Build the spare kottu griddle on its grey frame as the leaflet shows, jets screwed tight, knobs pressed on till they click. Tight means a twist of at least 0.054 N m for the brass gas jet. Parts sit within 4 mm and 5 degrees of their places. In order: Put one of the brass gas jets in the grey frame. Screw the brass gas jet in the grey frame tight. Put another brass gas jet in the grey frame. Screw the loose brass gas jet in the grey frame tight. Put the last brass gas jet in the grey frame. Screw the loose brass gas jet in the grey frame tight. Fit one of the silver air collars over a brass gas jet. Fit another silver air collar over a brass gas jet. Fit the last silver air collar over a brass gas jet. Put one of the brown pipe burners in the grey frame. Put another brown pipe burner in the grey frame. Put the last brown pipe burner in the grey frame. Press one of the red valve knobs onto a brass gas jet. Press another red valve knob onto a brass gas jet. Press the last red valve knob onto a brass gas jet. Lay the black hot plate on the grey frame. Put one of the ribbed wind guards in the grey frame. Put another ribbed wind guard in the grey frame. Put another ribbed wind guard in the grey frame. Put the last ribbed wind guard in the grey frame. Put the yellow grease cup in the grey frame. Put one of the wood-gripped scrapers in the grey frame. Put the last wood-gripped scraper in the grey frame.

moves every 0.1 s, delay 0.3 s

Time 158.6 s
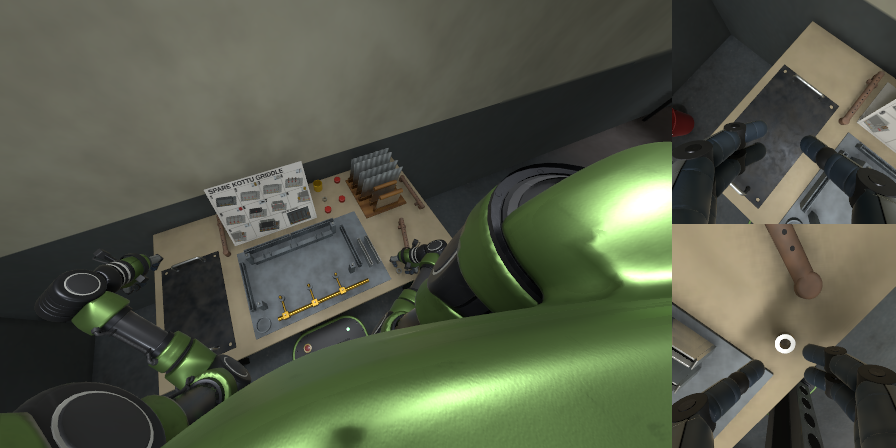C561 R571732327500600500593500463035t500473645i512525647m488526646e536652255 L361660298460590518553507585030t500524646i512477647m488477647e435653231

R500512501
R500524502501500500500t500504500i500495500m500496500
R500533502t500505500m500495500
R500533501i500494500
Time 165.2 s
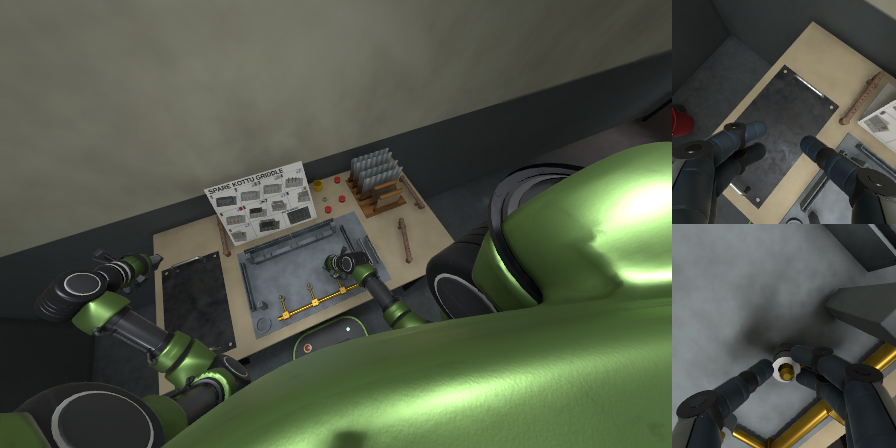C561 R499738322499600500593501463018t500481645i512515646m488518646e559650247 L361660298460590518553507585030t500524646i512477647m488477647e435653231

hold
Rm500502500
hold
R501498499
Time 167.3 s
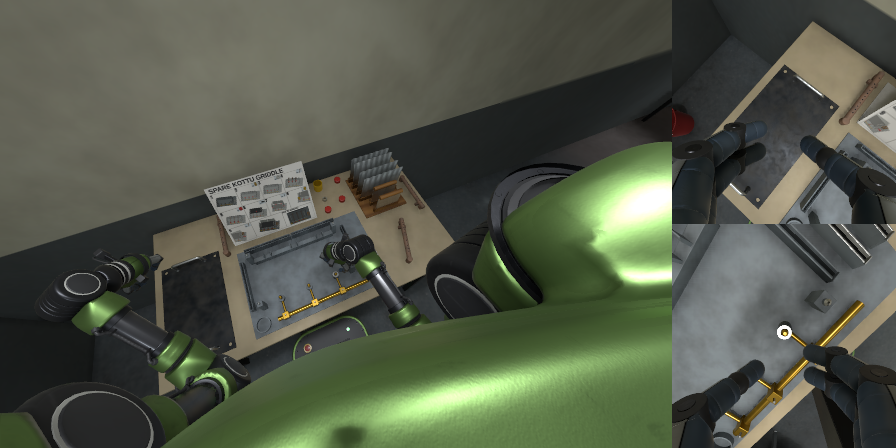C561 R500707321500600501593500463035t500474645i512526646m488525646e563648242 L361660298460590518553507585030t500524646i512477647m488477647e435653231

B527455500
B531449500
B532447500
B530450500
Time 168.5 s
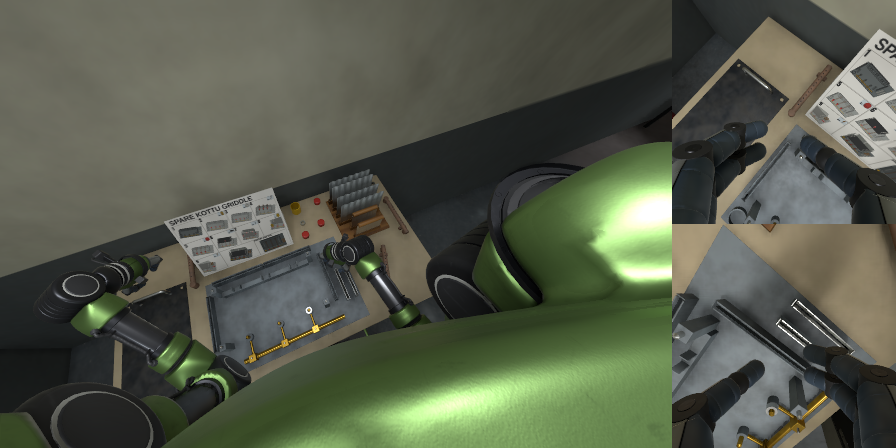C561 R499707320500600500593501463035t500474645i512526646m488525646e562648240 L360659296460590518552507585030t500524646i512477647m488477647e434653229

hold
hold
hold
hold
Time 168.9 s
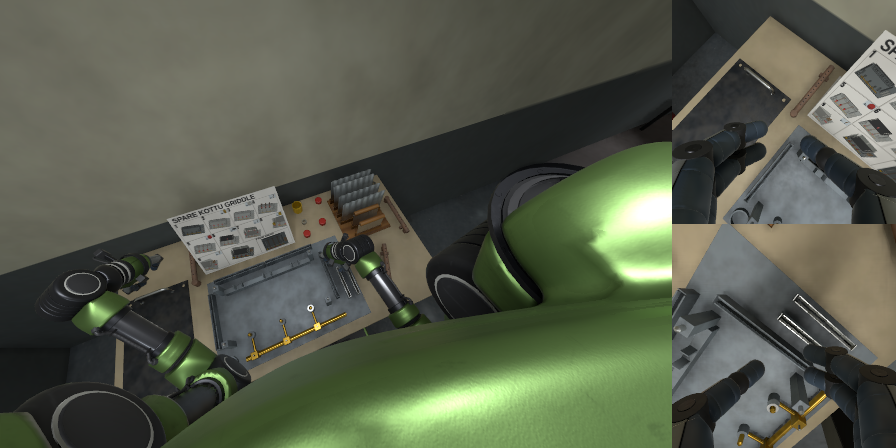C561 R500707322500600501593500463035t500474645i512526646m488525646e563648243 L361660298460590518553506585030t500524646i512477647m488477647e436653232

hold
hold
hold
hold
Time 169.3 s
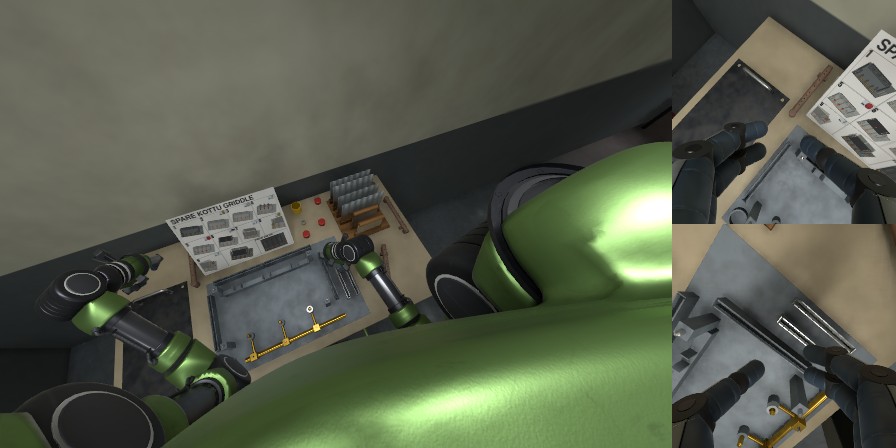C561 R499707321500600501593500463035t500474645i512526646m488525646e563648242 L361660298460590518553507585030t500524646i512477647m488477647e435653231

R501504499e500504500 L502503499e500504500
R501511499e500511500 L501510499e500511500
R501520499e500519500 L501520498e501520499
R501528499e500524500 L500528499e502525499
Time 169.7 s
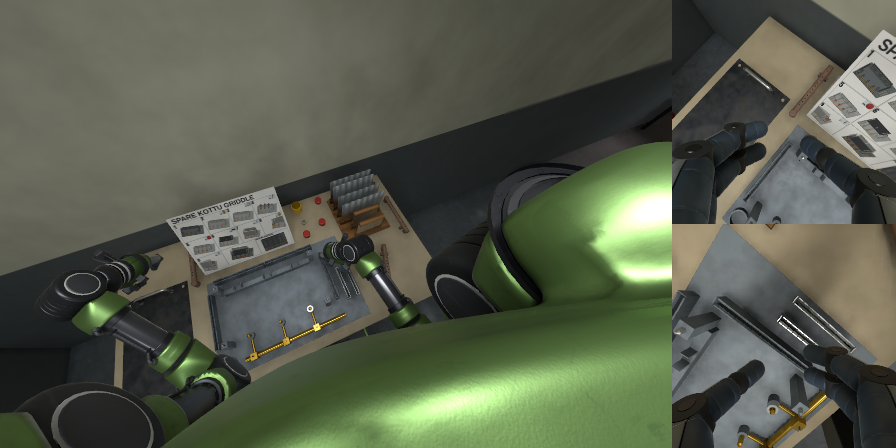C561 R499707321500600501593500463035t500474645i512526646m488525646e563649242 L361660298460590518553507585030t500524646i512477647m488477647e435653231

R501531499e500526500 L501531499e502527498
R501529499e500527500 L501529499e501527499
R501527499e500527500 L501527499e501527500
R501526499e500527500 L501526499e500527500
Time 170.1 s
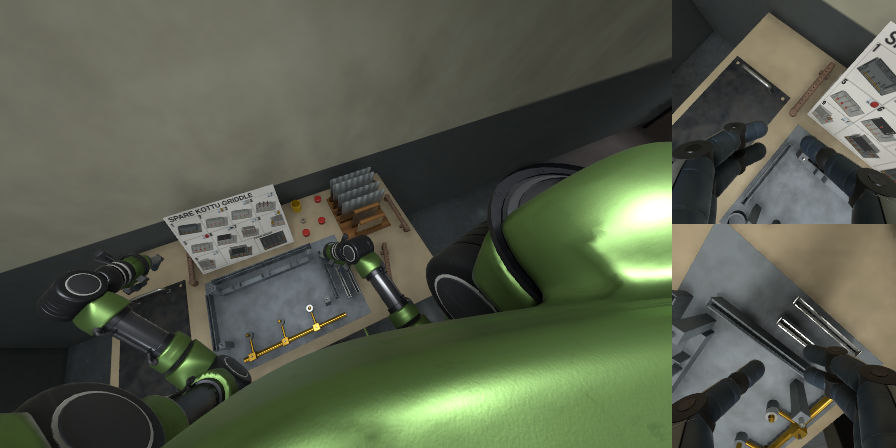C561 R500708322500600501593500463035t500474645i512526646m488525646e563650242 L361661298460590518553506585030t500524646i512477647m488477647e436654231

R500525499e500527500 L501524499e499527501
R500519499e500526500 L501519499e497525502
hold
hold
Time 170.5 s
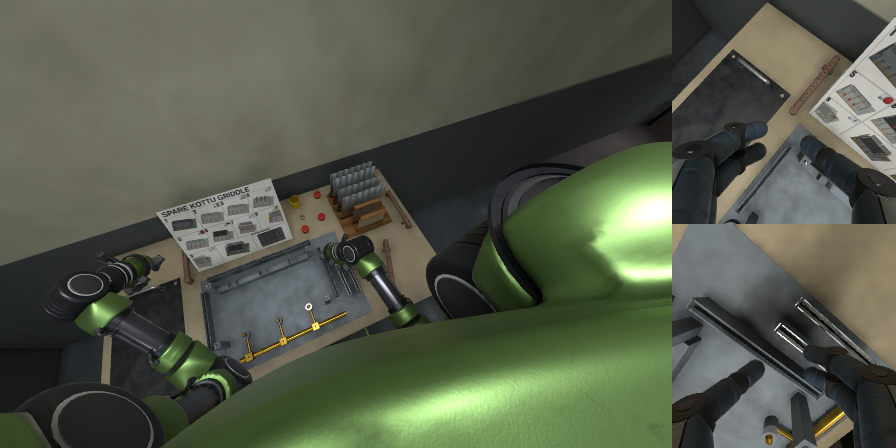C561 R500709321500600501593500463035t500474645i512526646m488525646e563650242 L361661298460590518553507585030t500524646i512477647m488477647e436654230

hold
hold
hold
R500500502
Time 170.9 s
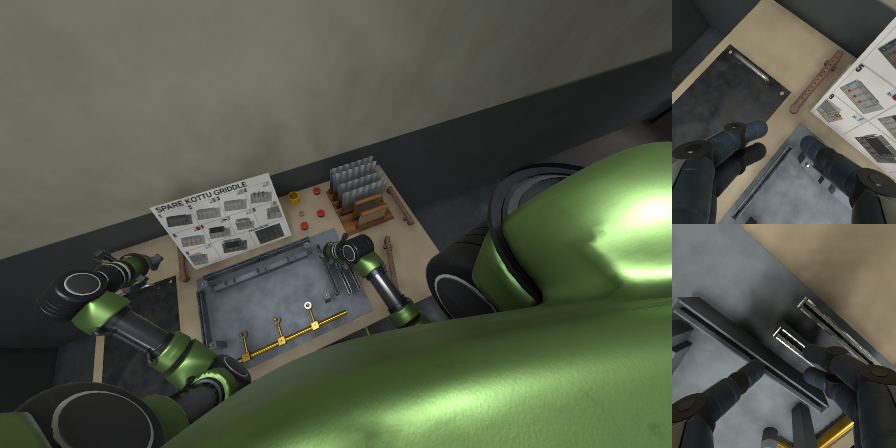C561 R499707321500600501593500463035t500474645i512526646m488525646e563648242 L361660298460590518553507585030t500524646i512477647m488477647e435653231

R493500513
R484500527
R474500545
R467500557
R462500565
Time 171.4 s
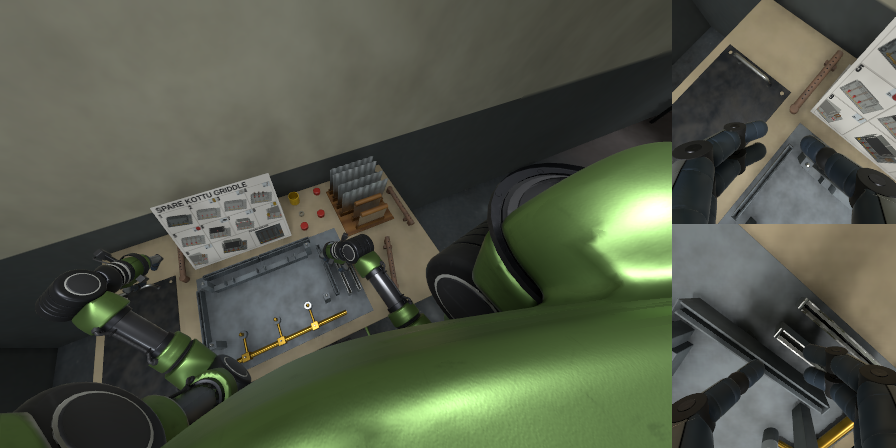C561 R498707324500600501593500463035t500474645i512526646m488525646e560650246 L361660298460590518553506585030t500524646i512477647m488477647e435653231

R460500567
R460500568
R461500567
R461500567
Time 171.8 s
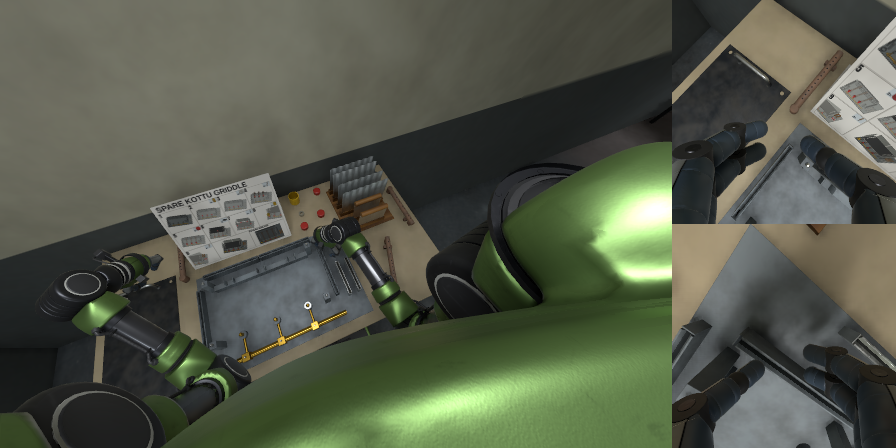C561 R487708343500600500593500463035t500474645i512526646m488525646e548653266 L361660298460590518553507585030t500524646i512477647m488477647e435653231

R461501567
R461503566
R463506564
R470509552
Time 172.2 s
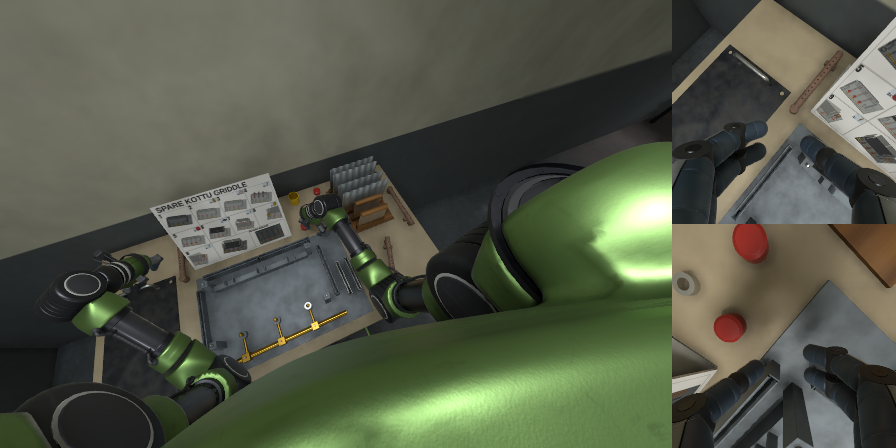C561 R473708366500600500593500463035t500474645i512526646m488525646e533650289 L361660297460590518553507585030t500524646i512477647m488477647e436653231

R478511538
R488509520
hold
R500501501
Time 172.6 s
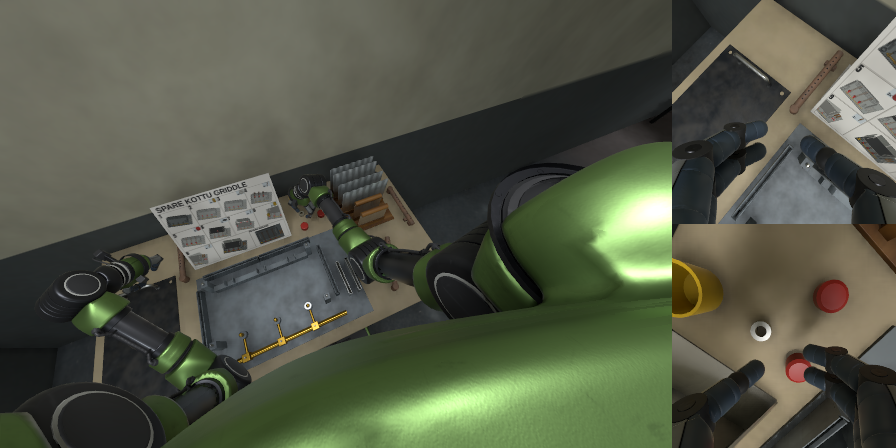C561 R461711386500600500593499463035t500474645i512526646m488525646e521640308 L361660297460590518553507585030t500524646i512477647m488477647e436653230

R502500499500500500500
hold
hold
R500510500
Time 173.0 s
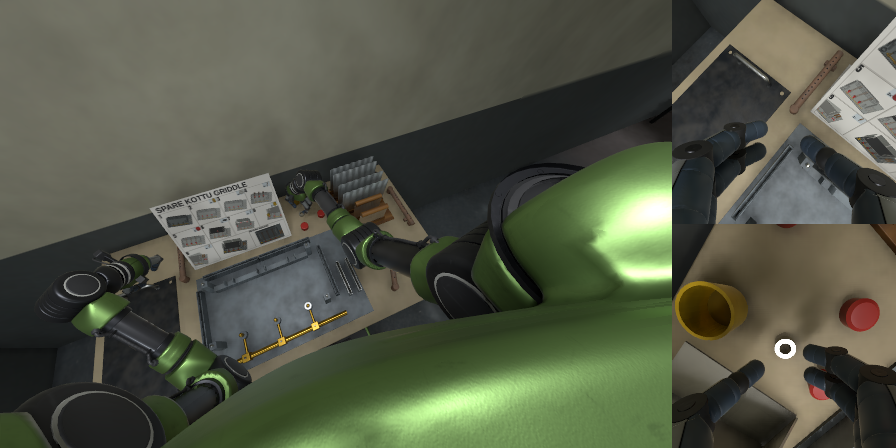C561 R459713390500600500593500463035t500474645i512526646m488525646e520638311 L361660297460590518553506585030t500524646i512477647m488477647e436653230

R500521499500500501500t500504500i500497500m500496500
R500530499i500496500m500495500
R500530499t500504500i500496500
R501521499t500504500i500496500m500495500
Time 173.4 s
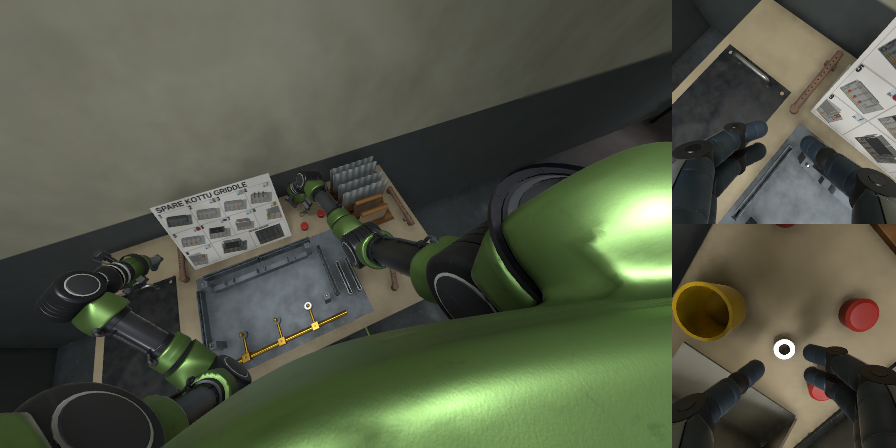C561 R459714390500600500593500463035t500474645i512526646m488525646e519637312 L361660297460590518553507585030t500524646i512477647m488477647e436653230

Rt500504500i500496500m500495500
R501502499t500504500i500496500m500495500
Rt500504500i500496500m500495500
Rt500504500i500496500m500495500
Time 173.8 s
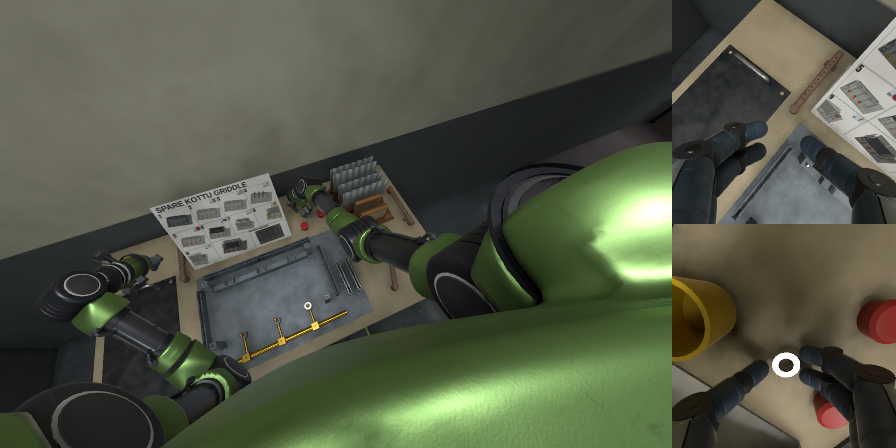C561 R459724390500600500593500463024t500479645i512521646m488520646e517635315 L361660297460590518553507585030t500524646i512477647m488477647e436653230

Rt500499500i500496500m500500501
Rt500501500i500501500m500499500
Rt500505498i500498499m500496498
Rt500510496i500495498m500493497
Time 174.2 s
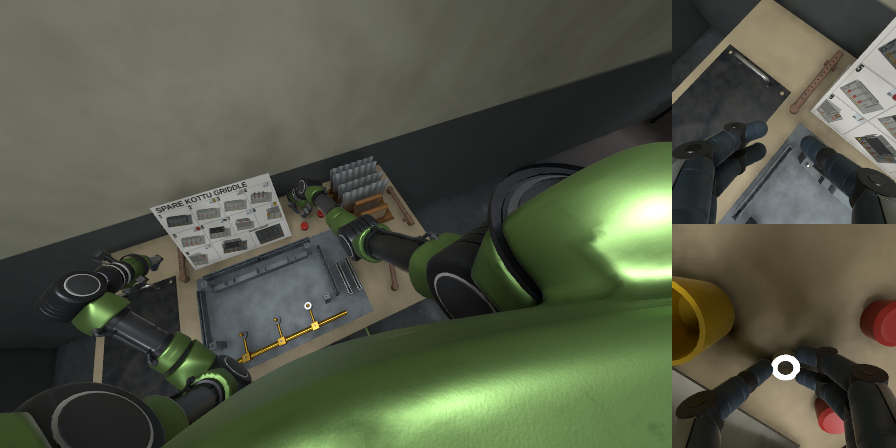C561 R458724390500600500593500463018t500482646i512517646m488516647e517635316 L361660297460590518553506585030t500524646i512477647m488477647e436653230

R501498499t500511496i500492498m500491497
R501487496
R502474491i500493498
R504461477
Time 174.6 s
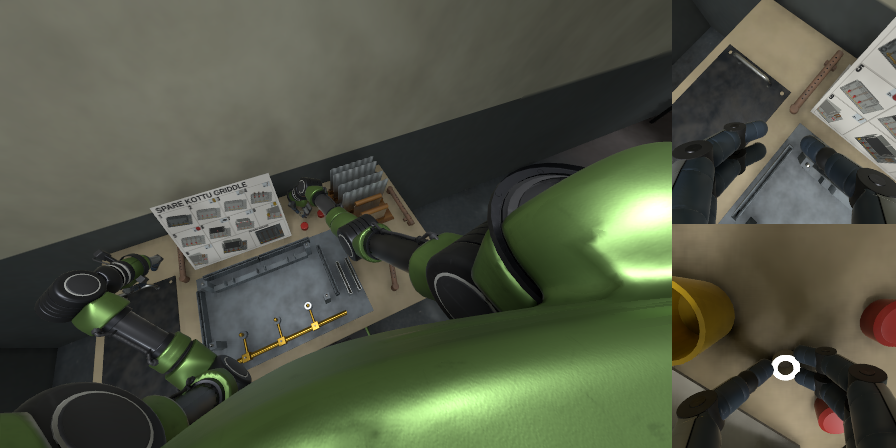C561 R459724390500600500593500463016t500483645i512517646m488516646e517635315 L361660297460590518553506585030t500524646i512477647m488477647e436653230

R507454460i500493497
R509454445
R510456436
R509462431499497499500
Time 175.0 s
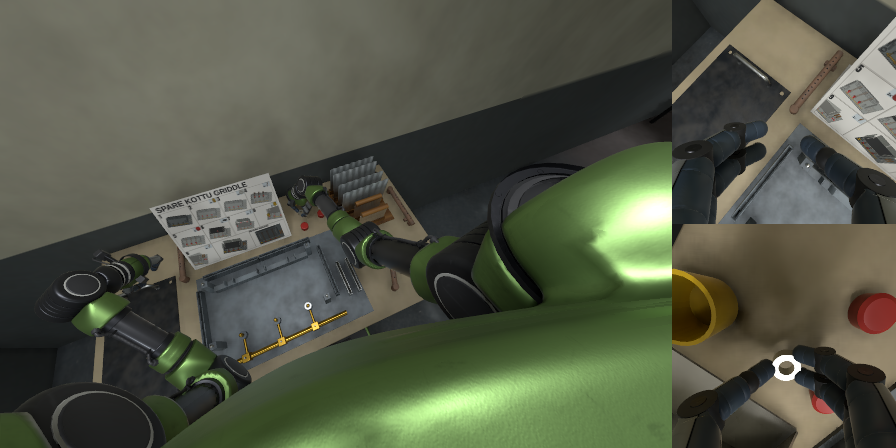C561 R459715386499600500593501463015t500484644i512516646m488516646e522642305 L361660297460590518553507585030t500524646i512477647m488477647e436653230

R508467429499494499500
R507471427499489500500
R506474426499485500500
R505477424499482500500
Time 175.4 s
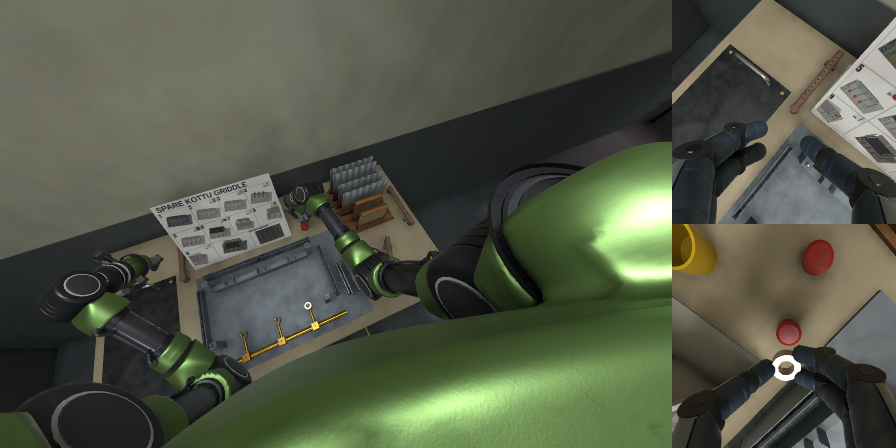C561 R462700362500600501594501465015t500484644i512516646m488516646e532650287 L361660297460590518553506585030t500524646i512477647m488477647e436653231

R503481423499480499500
R502485422499478499500
R500488422499476500500
R497492422499476500500
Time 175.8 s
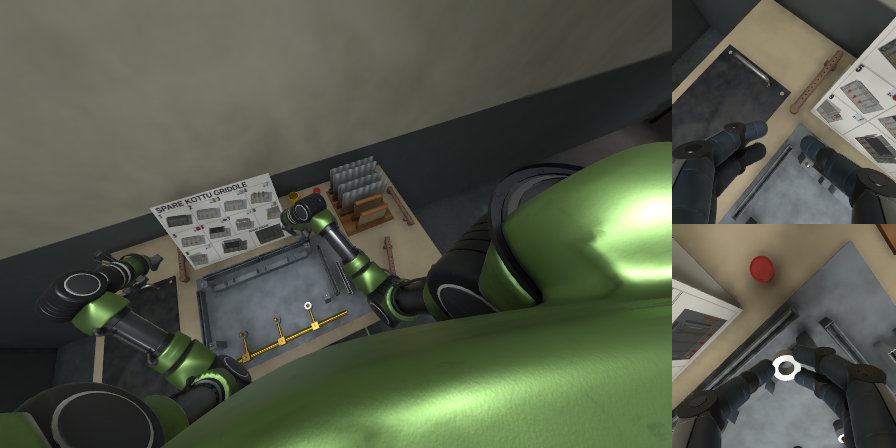C561 R464692340499600501598501480015t500484644i512516646m488516646e541653273 L361660297460590518553507585030t500524646i512477647m488477647e436653231

R494497422499476500500
R491503422499476500500
R487509423499477500500
R482517426499480500500
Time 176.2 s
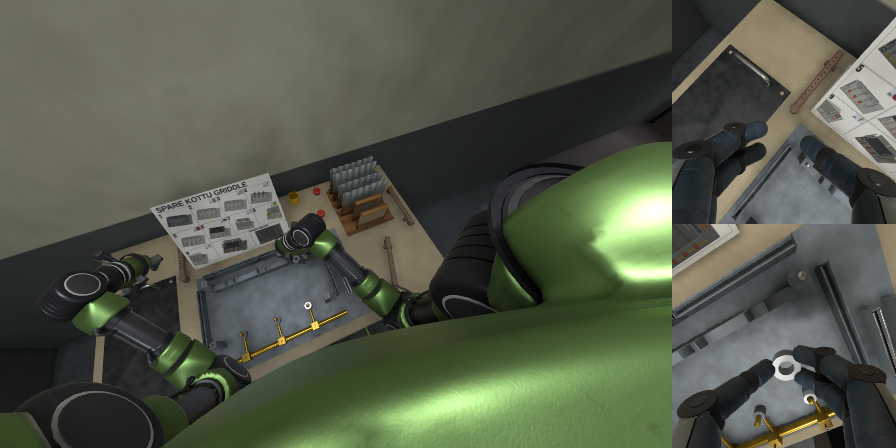C561 R463688314500600501600500507015t500484644i512516646m488516646e550653265 L361660298460590518553507585030t500524646i512477647m488477647e436653231

R476524431499483500500
R469535441499488500500
R465543452
R468544468
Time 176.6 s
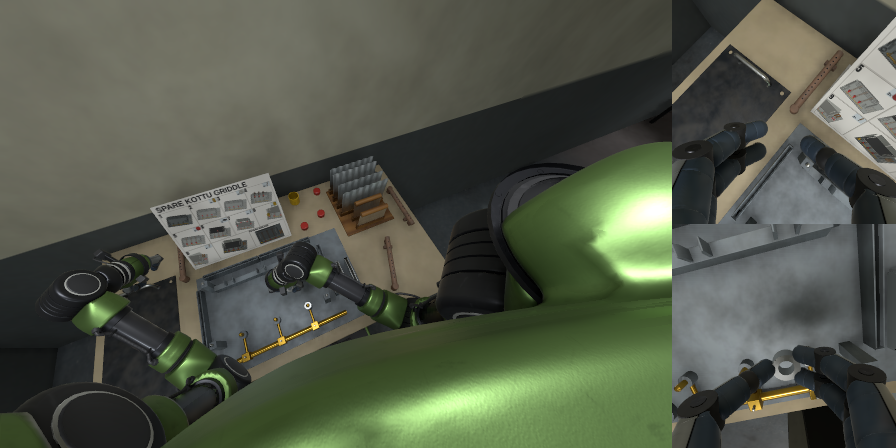C561 R458692289500600501595499532015t500484644i512516646m488516646e554653265 L361660298460590518553507585030t500524646i512477647m488477647e435653231

R475539482
R485525492
R494513497
hold
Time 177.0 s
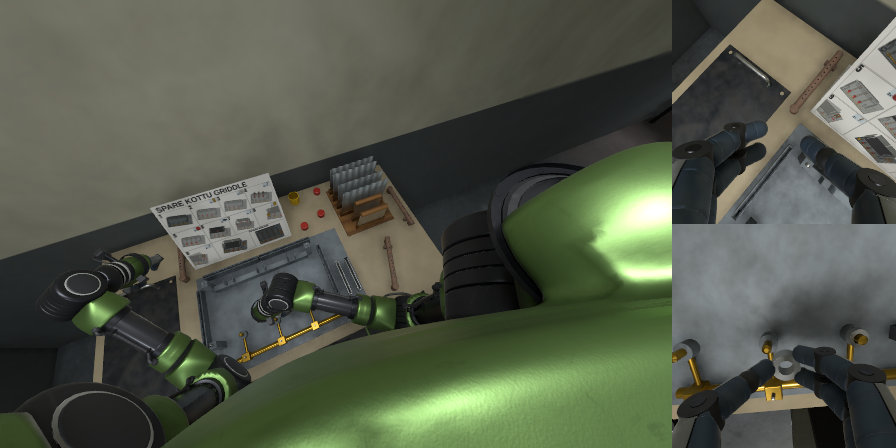C561 R448705274501600501592499540015t500484644i512516646m488516646e548653268 L361660298460590518553507585030t500524646i512477647m488477647e436653231

hold
hold
R501505499499500501500
R501510499
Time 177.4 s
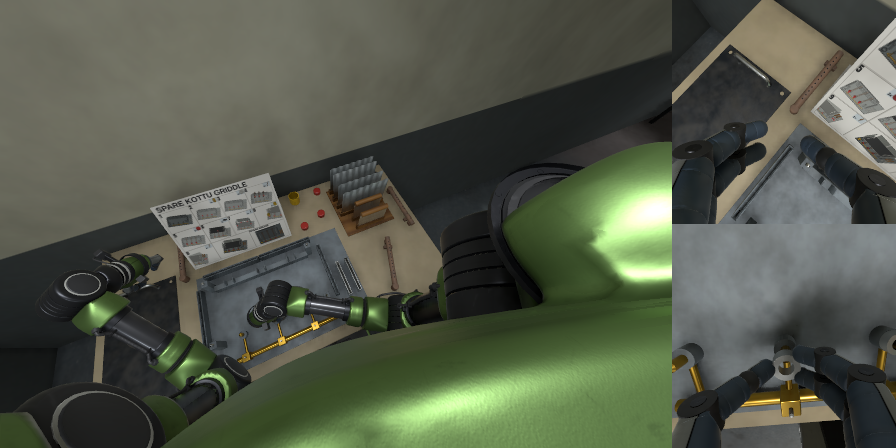C561 R445710273501600500592499540015t500484644i512516646m488516646e547653268 L361660298460590518553506585030t500524646i512477647m488477647e436653231

R502514499
R501514499
R501514499
R501513499
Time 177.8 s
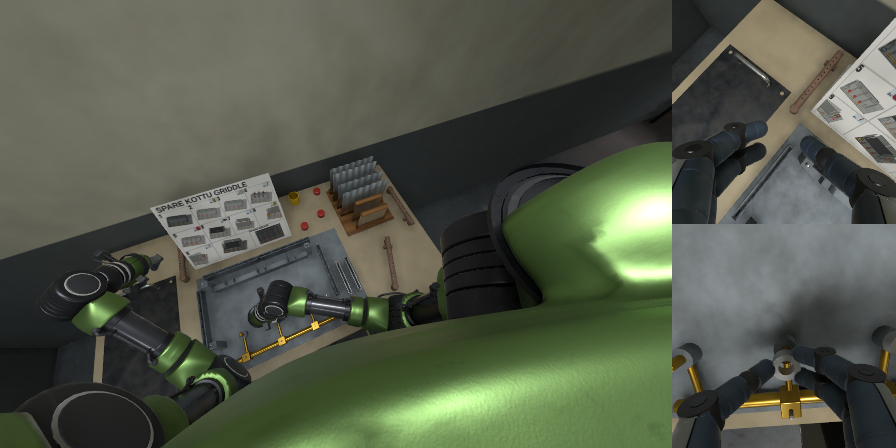C561 R445712273500600499592500540015t500484644i512516646m488516646e547653268 L361660298460590518553506585030t500524646i512477647m488477647e436653231

R501509500
R501505500t500508498m500491497
hold
hold
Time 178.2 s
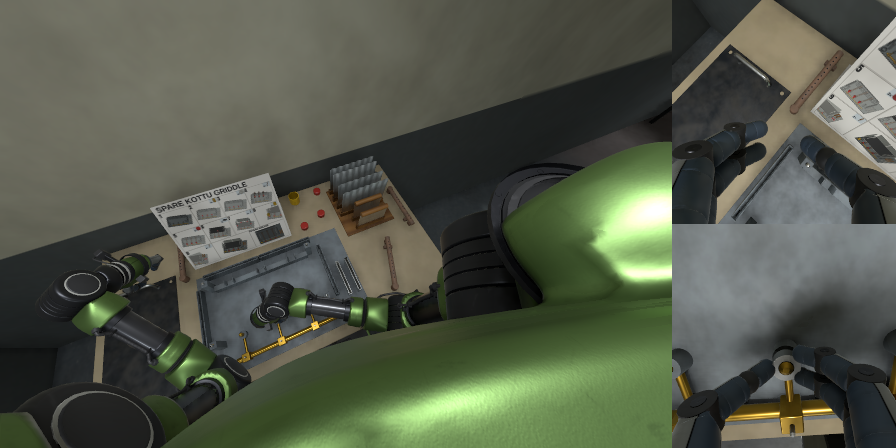C561 R445717273500600499592500540015t500484644i512516646m488516646e547653268 L361660298460590518553506585030t500524646i512477647m488477647e436653231

Rt500506498i500495499m500493498
Rt500502499i500498499m500498499
Rt500499500i500501500m500501500
Rt500498500i500502500m500502500
Rt500497500i500503500m500503500
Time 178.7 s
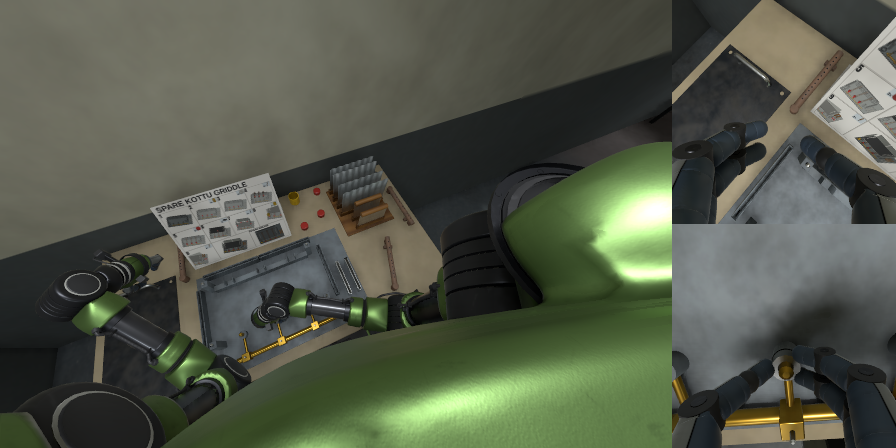C561 R445718273500600499592501540016t500482645i512516646m488516646e546654268 L361660298460590518553506585030t500524646i512477647m488477647e435653231

Rt500496500i500504500m500504500
Rt500495500i500506500m500507500
Ri500504500m500505500
hold
hold
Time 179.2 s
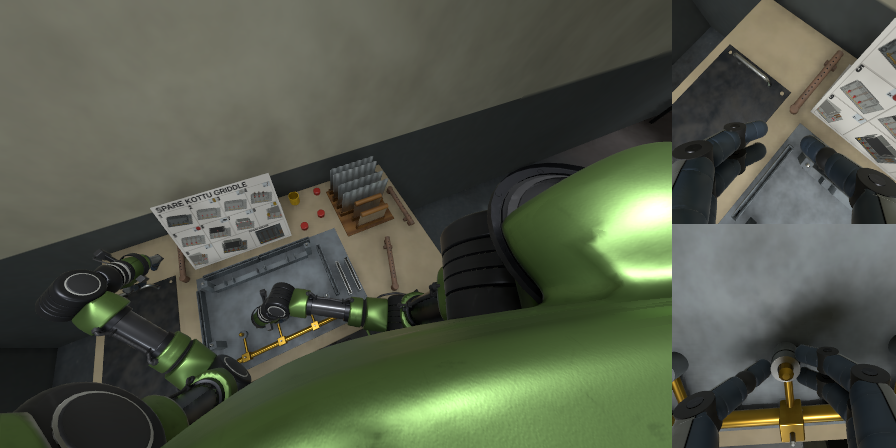C561 R445718273500600499592501540024t500479645i512520646m488519646e547653268 L361660298460590518553506585030t500524646i512477647m488477647e436653231

R501497499i500501501
R501487499
R501474500t500498500i500502500m500502500
R499458504i500502500
